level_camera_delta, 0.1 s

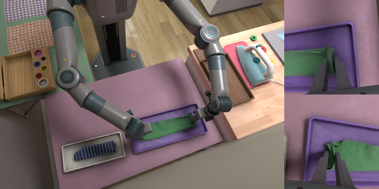R 55 986 149, 17 98 5, 95 -18 27, 17. L 358 986 233, -17 98 -5, 95 18 27, 17. Base. Camera 1019, 5 93 36, 100 -6 0

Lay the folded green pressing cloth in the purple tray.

R487489496500500500500 L514490503500500500500 B500500500
